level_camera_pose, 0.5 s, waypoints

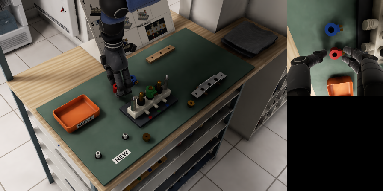R -70 747 763, 3 100 -3, 53 -5 -85, 47, tips 0 -36 177, 15 34 178, -15 33 178. Base. Camera 785, 3 72 69, 100 -4 0
R482687441503600497553495415047t500500500i500500500m500500500 B500500500

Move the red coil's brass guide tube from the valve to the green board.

R485667438503600497554495416034t500505500i500494500m500495500
